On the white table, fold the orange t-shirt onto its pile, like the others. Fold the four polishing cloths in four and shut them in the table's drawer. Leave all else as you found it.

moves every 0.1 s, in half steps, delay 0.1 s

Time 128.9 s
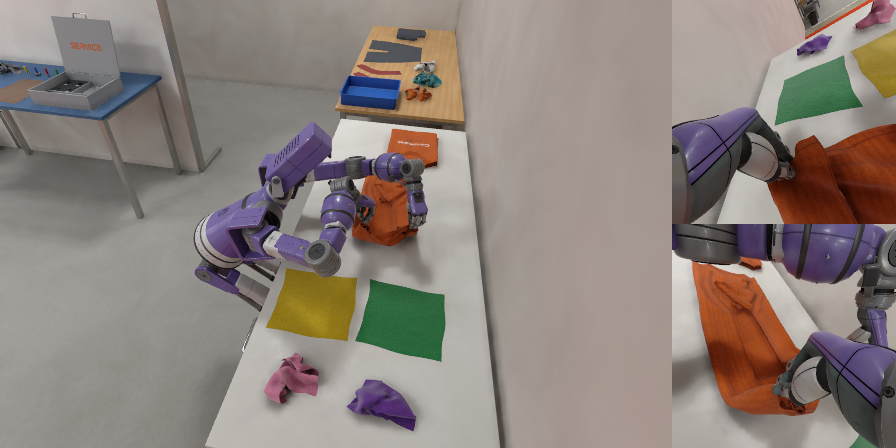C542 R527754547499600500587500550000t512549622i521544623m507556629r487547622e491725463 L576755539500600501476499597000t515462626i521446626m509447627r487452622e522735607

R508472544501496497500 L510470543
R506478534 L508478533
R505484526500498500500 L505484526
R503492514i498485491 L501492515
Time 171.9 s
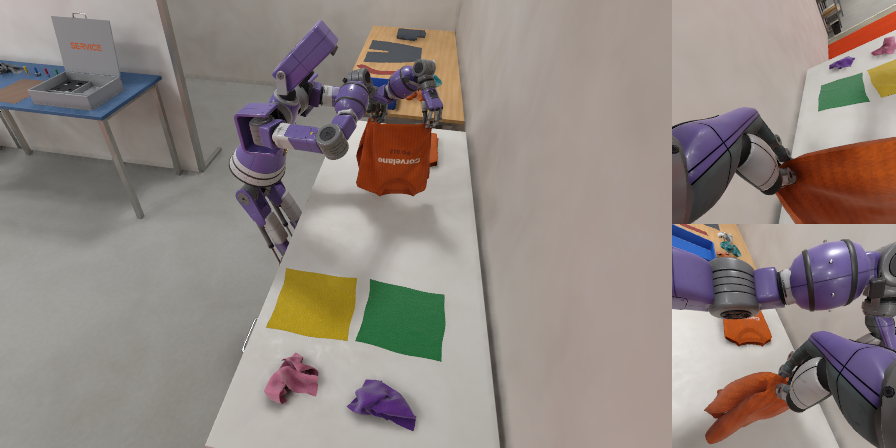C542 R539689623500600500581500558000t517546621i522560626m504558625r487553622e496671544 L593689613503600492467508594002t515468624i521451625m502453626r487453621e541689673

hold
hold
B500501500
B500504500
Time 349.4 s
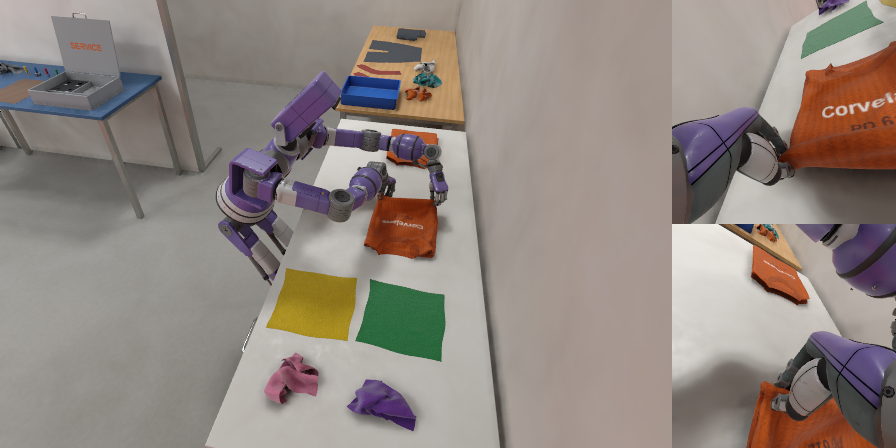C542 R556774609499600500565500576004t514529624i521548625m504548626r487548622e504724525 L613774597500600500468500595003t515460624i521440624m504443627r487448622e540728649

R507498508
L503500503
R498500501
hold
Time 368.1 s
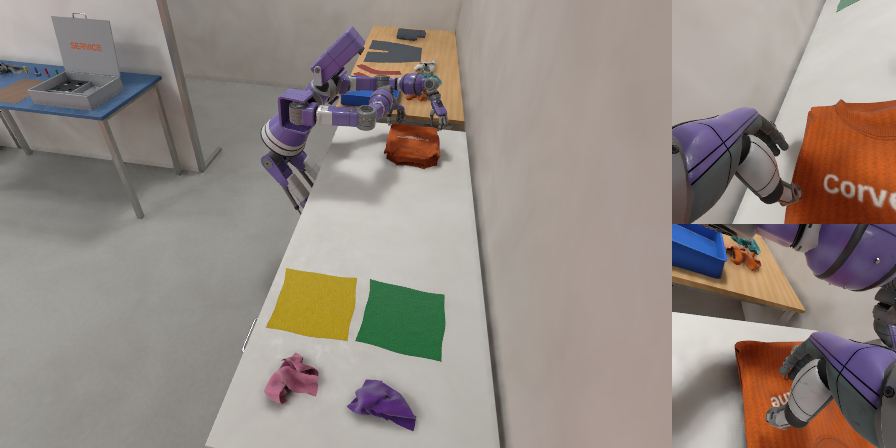C542 R582757754500600499580500560050t515515624i521579626m504580626r487580622e535711669 L639757743500600500452500588050t515486625i521421625m504421625r487420622e566722799

B507472500
B508471499
B508471499
B508470500
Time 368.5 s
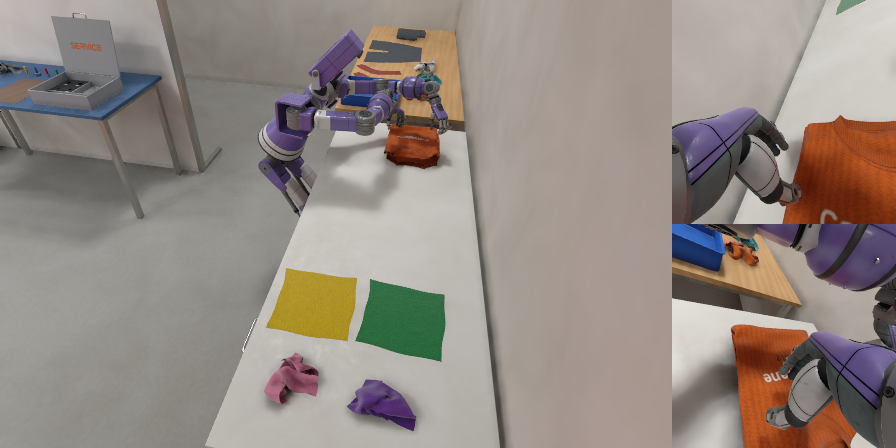C542 R581757741500600499580500560050t515515624i521579626m504580626r487580622e533711656 L637757730500600500452500588050t515486625i521421625m504421625r487420622e564722787

B508468500
B508468500
B508467499
B509467499
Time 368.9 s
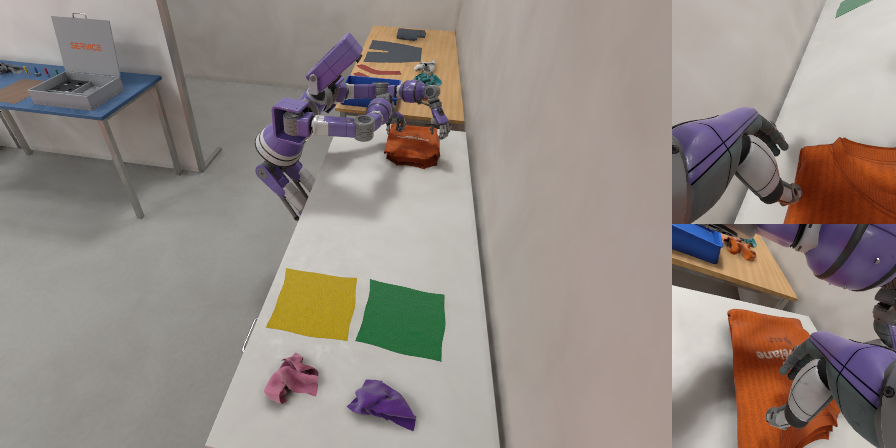C542 R578757727500600499580500560050t515515624i521579626m504580626r487580622e531711642 L635757716500600500452500588050t515486625i521421625m504421625r487420622e562722773

B509465500
R499500498 B509465500
B509464500
B510463499
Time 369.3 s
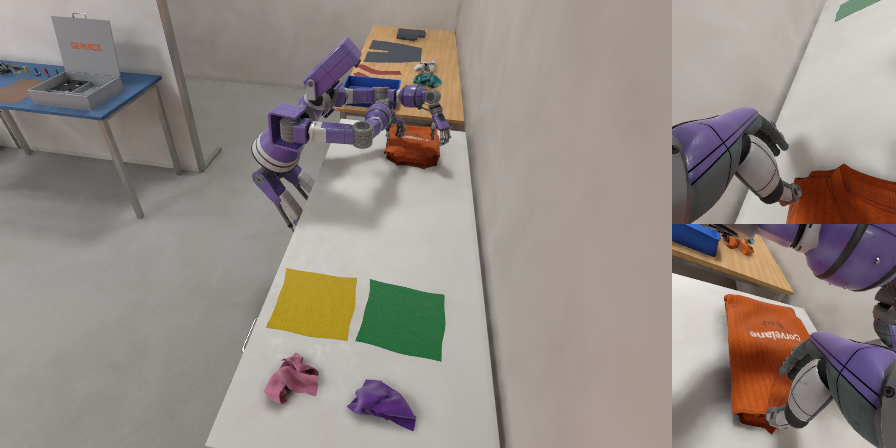C542 R576757711500600499580500560050t515515624i521579626m504580626r487580622e528711627 L632757700500600500452500588050t515486625i521421625m504421625r487420622e560722757

B510463499
B510461499
B510461500
B510462500
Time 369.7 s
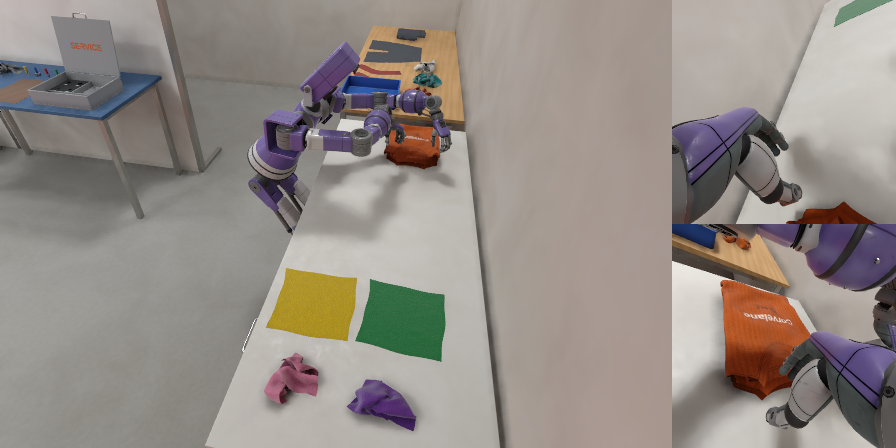C542 R574757694500600499580500560050t515515624i521579626m504580626r487580622e526711610 L630757683500600500452500588050t515486625i521421625m504421625r487420622e557722740

B510461500
B510460499
B510459499
B510459499
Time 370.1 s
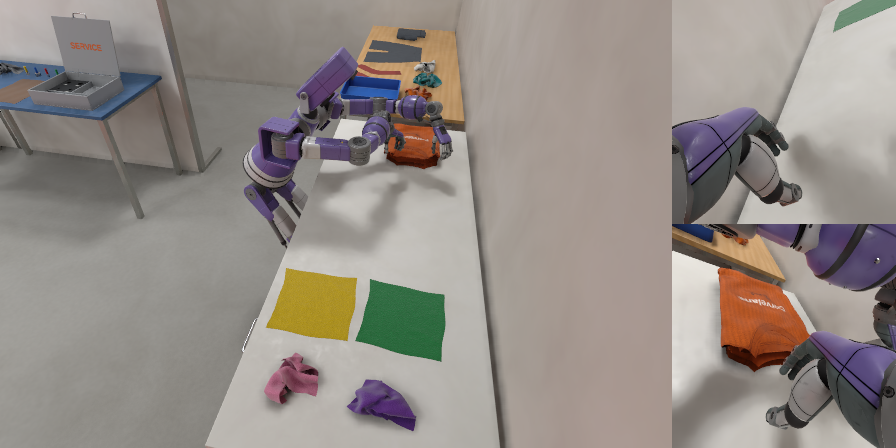C542 R571757677500600499580500560050t515515624i521579626m504580626r487580622e523711592 L627757665500600500453500588050t515486625i521421625m504421625r487420622e555722723

B511458500
B511459500
B511459499
B511458499
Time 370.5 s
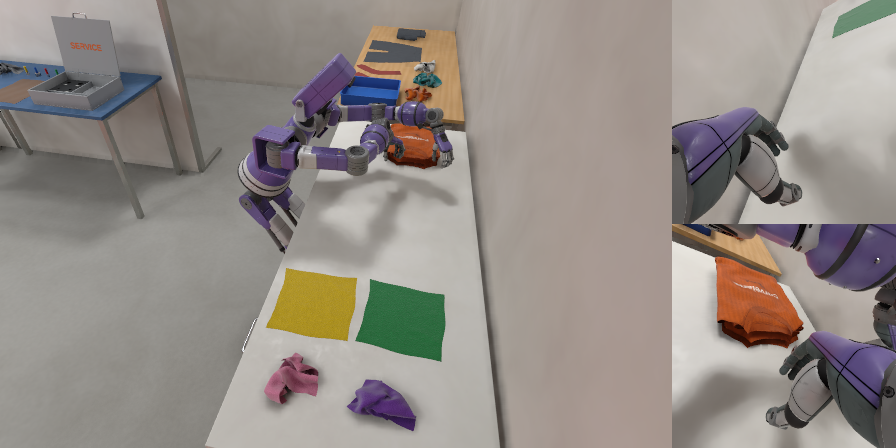C542 R568757658500600499580500559050t515515624i521579626m504580626r487580622e520711574 L625757647500600500453500588050t515486625i521421625m504421625r487420622e552722704

B510459499
B511457500
B511457500
B511457500
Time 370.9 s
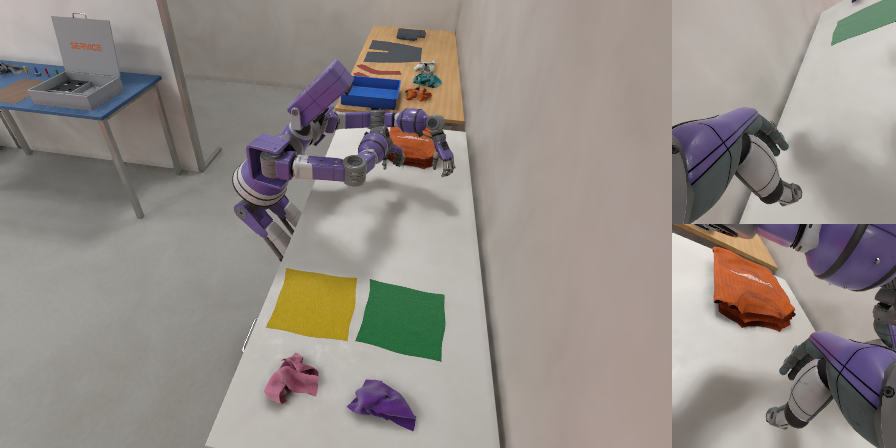C542 R565757640500600499580500559050t515515624i521579626m504580626r487580622e517711556 L622757628500600500453500588050t515486625i521421625m504421625r487420622e549722686

B511458499
B511459499
B511458499
B510458500
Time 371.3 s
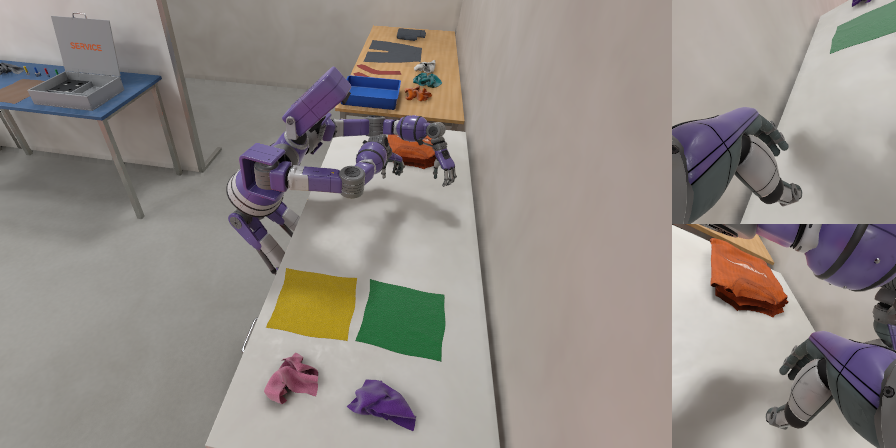C542 R562757621500600499581500559050t515515624i521579626m504580626r487580622e514711537 L619757609500600500453500588050t515486625i521421625m504421625r487420622e546722667

B510459500
B511459499
B511459499
B511459499
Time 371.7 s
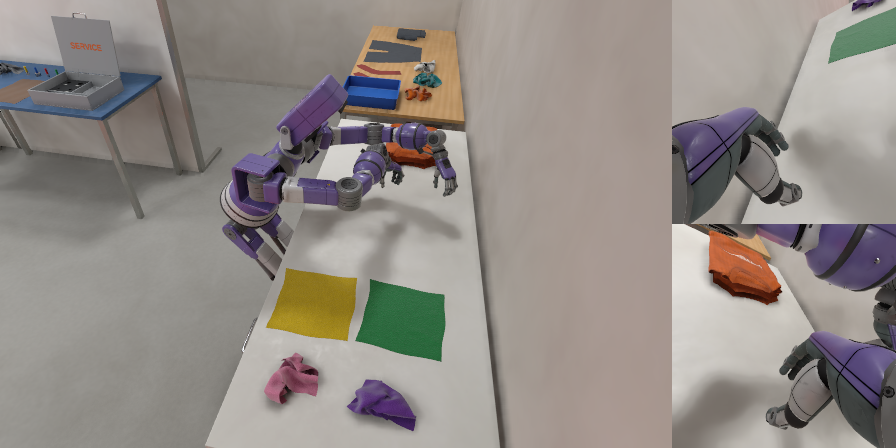C542 R559757603500600499581500559050t515515624i521579626m504580626r487580622e511711518 L616757591500600500453500588050t515486625i521421625m504421625r487420622e543722648

B510460500
B510460500
B510460500
B510460499
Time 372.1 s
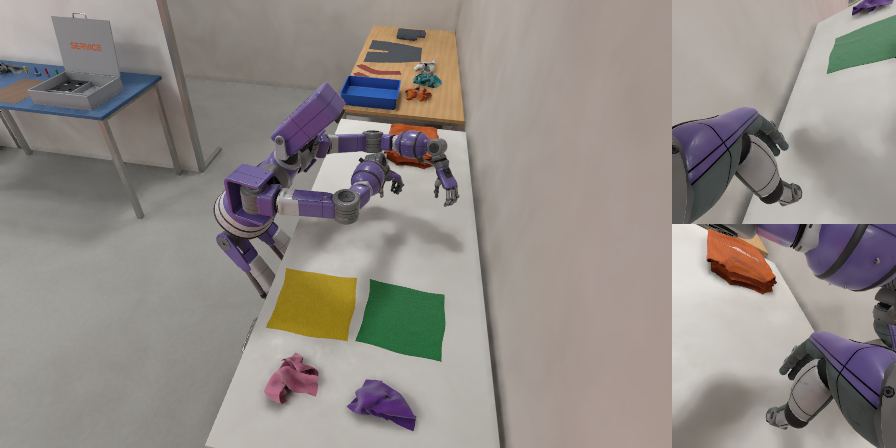C542 R556757585500600499581500559050t515515624i521579626m504580626r487580622e508711501 L613757573500600500453500588050t515486625i521421625m504421625r487420622e541722631

B510461499
B510461499
B510463500
B510462500
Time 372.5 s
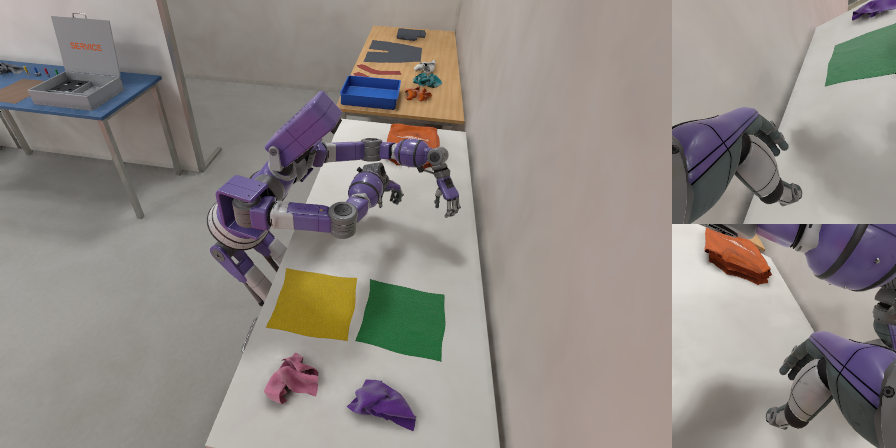C542 R554757568500600499581500559050t515515624i521579626m504580626r487580622e505711484 L610757556500600500453500588050t515486625i521421625m504421625r487420622e538722614

B509464500
B509465499
B509465499
B509466499
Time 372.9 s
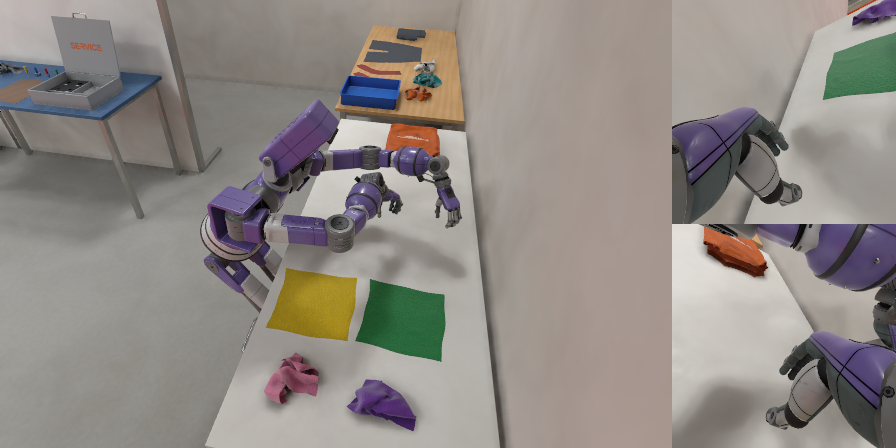C542 R551757552500600499581500559050t515515624i521579626m504580626r487580622e502711468 L607757540500600500453500588050t515486625i521421625m504421625r487420622e535722598

B508467500
B508467500
B508469500
B508469499
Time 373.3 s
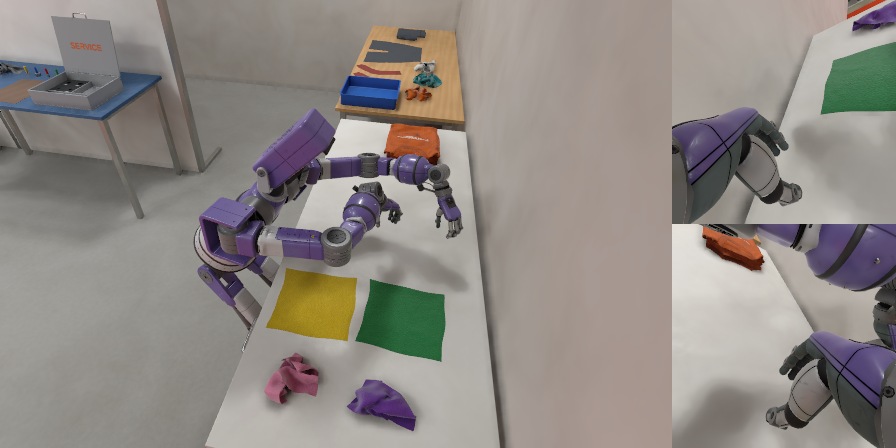C542 R549757538500600499581500559050t515515624i521579626m504580626r487580622e500711454 L605757526500600500453500589050t515486625i521421625m504421625r487420622e533722584

B508470499
B508471500
B507473500
B507473500
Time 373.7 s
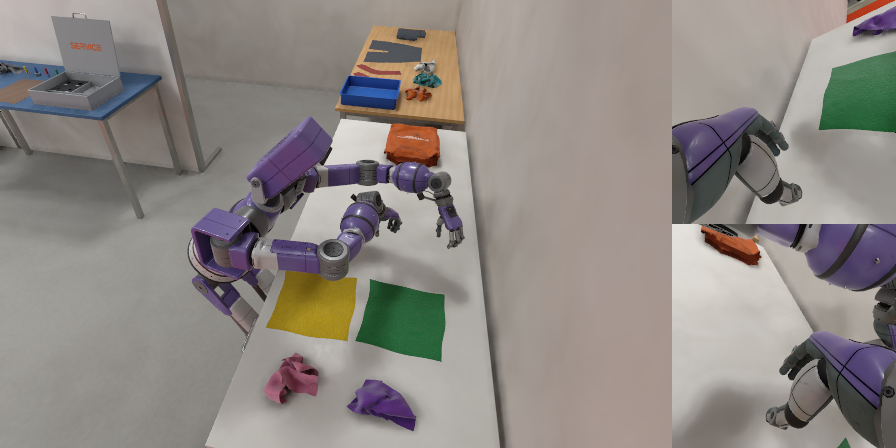C542 R547757525500600499581500559050t515515624i521579626m504580626r487580622e498711441 L603757513500600500454500589050t515486625i521421625m504421625r487420622e531722571

B507474499
B506474500
B506476500
B506478500
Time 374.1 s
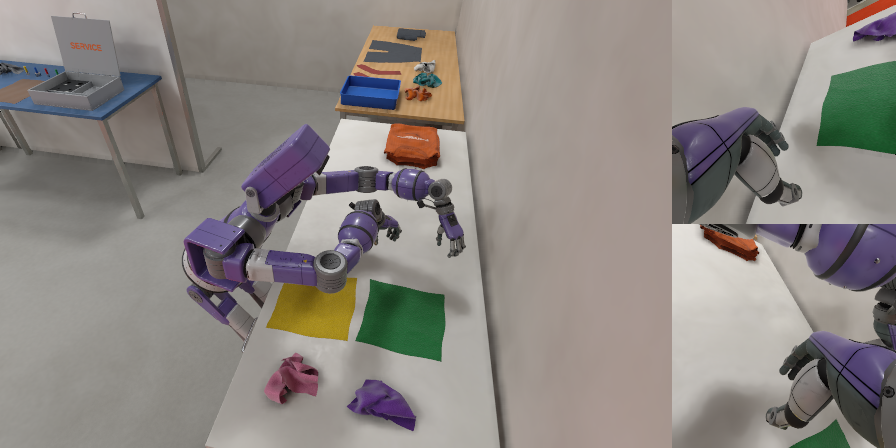C542 R545757513500600499581500559050t515515624i521579626m504580626r487580622e496711430 L601757501500600500454500589050t515486625i521421625m504421625r487420622e529722560

B505479499
B505480499
B505481500
B505483500
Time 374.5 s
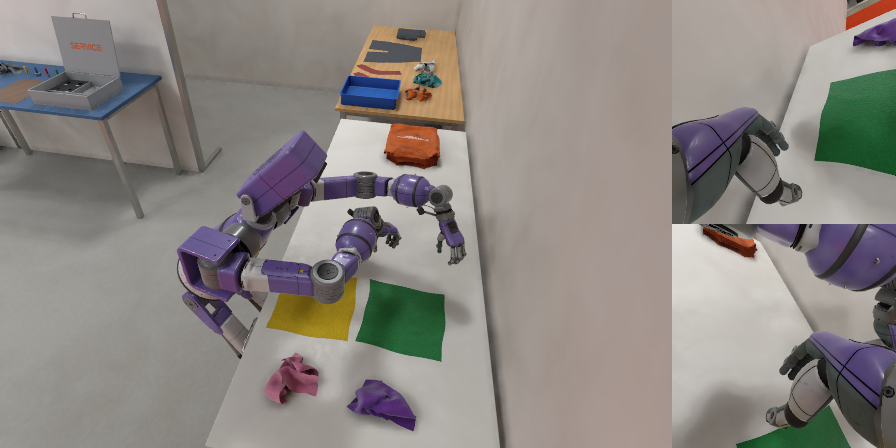C542 R543757505500600499581500558050t515515624i521579626m504580626r487580622e494711421 L599757492500600500454500589050t515486625i521421625m504421625r487420622e528722551

B504484500
B504485500
B504485500
B503487500
